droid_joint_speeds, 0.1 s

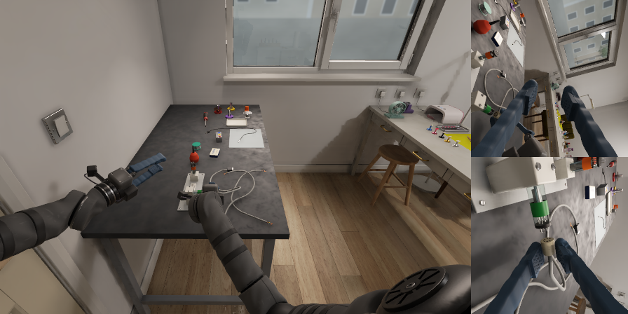R joints 20 0 -2 92 126 77 -74, 689 -346 844, 70 -47 -54, 44 -31 84, 16. L joints 87 10 -115 64 -104 -27 96, 722 -169 1035, 44 -90 -6, -38 -24 89, 34. Camera 94 -49 1447, 70 -46 -55, -55 -83 0

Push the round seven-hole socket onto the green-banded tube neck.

[0.05, 0.00, -0.03, -0.04, 0.01, 0.06, -0.07, 1.00, 0.00, 0.00, 0.00, 0.01, 0.00, 0.01, -0.01, 0.72]
